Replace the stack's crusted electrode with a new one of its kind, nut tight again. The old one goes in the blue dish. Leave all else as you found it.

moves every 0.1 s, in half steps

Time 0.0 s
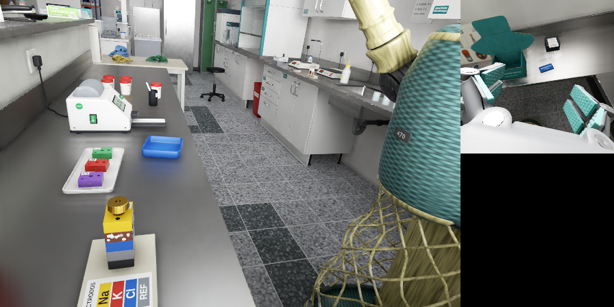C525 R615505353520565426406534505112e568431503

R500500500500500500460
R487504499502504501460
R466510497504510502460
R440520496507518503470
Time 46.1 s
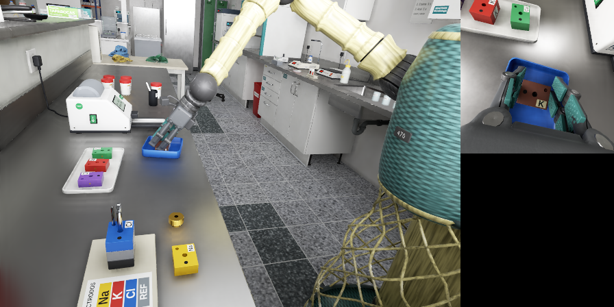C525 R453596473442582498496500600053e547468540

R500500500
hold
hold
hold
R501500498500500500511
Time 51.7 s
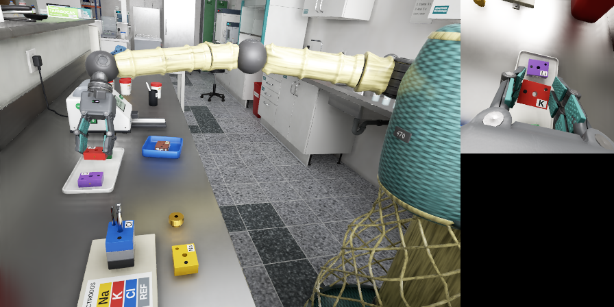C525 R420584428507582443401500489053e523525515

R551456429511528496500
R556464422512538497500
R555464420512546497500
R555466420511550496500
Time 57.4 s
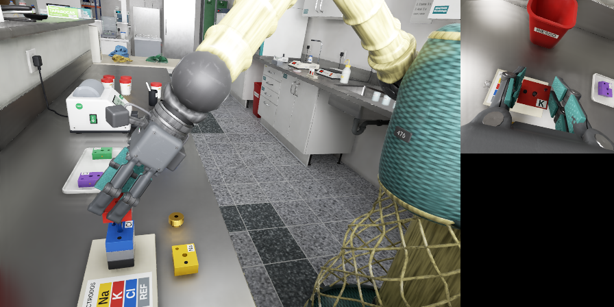C525 R459569352443581485475500597053e552460444

hold
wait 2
R501500498
R501506498
R501510498e491508505
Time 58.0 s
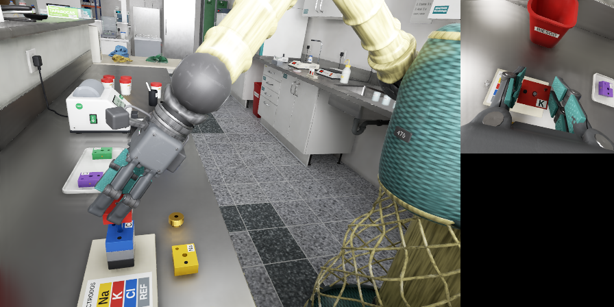C525 R459570352443581485475500597053e552461444

R500510500e490510508
R499508502e493506506
Re497502501
hold
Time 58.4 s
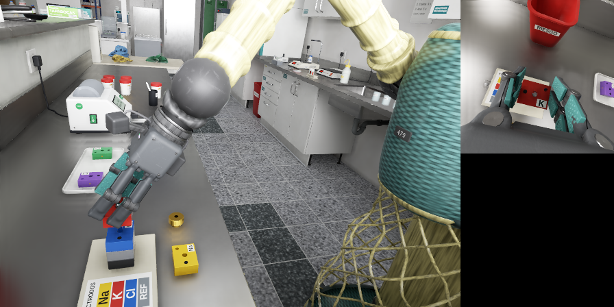C525 R459572352443581485475500597053e550462445

hold
hold
R500510500
R500522500
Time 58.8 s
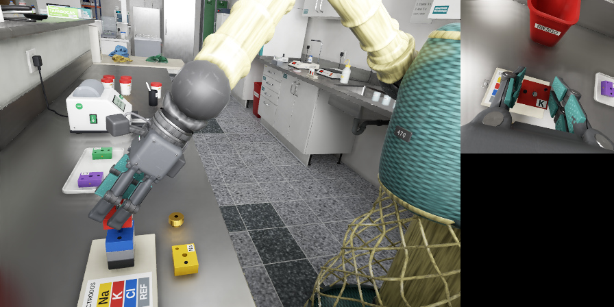C525 R459573352443581485475500597053e550462445

R501526498e492516498
R501524498e487518505
R502522501e486518507
R502518501e488516508
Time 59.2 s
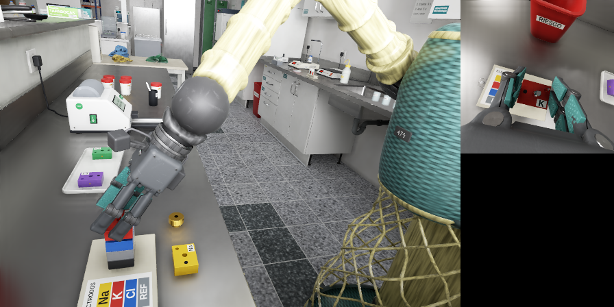C525 R459579352443581485475500597053e547466445

R500512500e491512505
hold
R500504500
hold
hold
R500500500
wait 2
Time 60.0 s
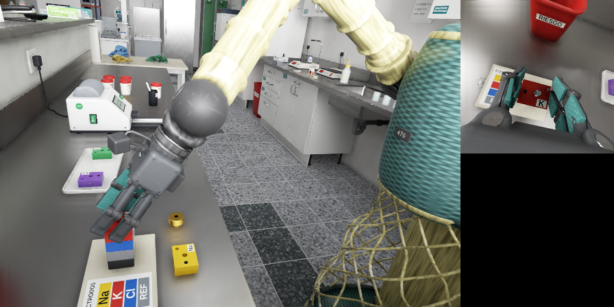C525 R459579352443581485475500597053e546467446

hold
R501500498500500500515
hold
R500500500
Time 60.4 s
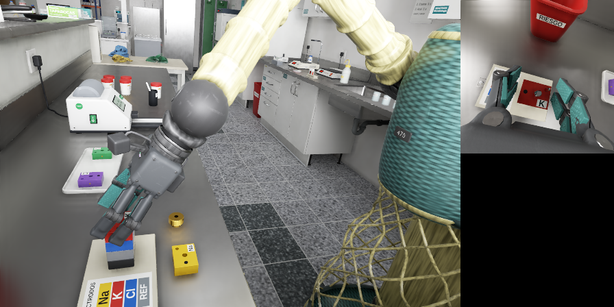C525 R459579351443581485475500597068e546468446

hold
R500492500
R500476500
R506454501
